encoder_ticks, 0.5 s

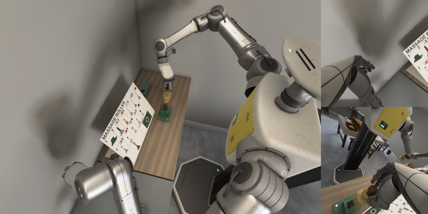R joints 88 67 -105 94 -40 72 67, 510 -218 293, 0 1 -100, -72 70 0, 38, tips 14 23 134, 26 77 135, 7 77 135, -11 44 68. L joints 23 53 -2 126 48 -98 36, 583 398 340, 0 0 -100, -100 0 0, 104, tips 9 10 133, 25 -112 135, 7 -113 135, -11 -113 131. Torso joints 839. Base. Camera 302 432 982, 21 -56 -80, -91 -40 4
3049,2809,858,3114,1597,2863,2815,38,14,23,134,26,77,135,7,77,135,-11,44,68,2310,2655,2022,3486,2591,935,2454,104,9,10,133,25,-112,135,7,-113,135,-11,-113,131,839,0,0,2048

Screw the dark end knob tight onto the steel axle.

3113,2651,858,3063,1375,3156,2337,37,14,24,134,26,77,135,7,78,135,-11,43,71,2309,2655,2023,3488,2590,936,2454,104,9,10,133,25,-112,135,7,-113,135,-11,-113,131,840,0,0,2048
